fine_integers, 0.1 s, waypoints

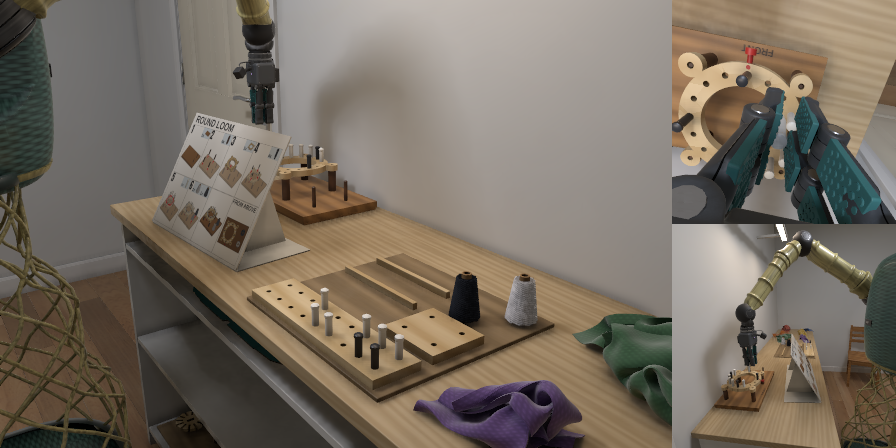R 753 89 232, -1 0 -100, 12 99 0, 13. Base. Camera -97 -1460 521, 55 77 -33, 81 -58 -1
75277,8943,23234,-1914,-31285,-45,1301,0,0,0

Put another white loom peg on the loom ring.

75344,9322,20469,-1936,-31339,-138,717,-1,15,0
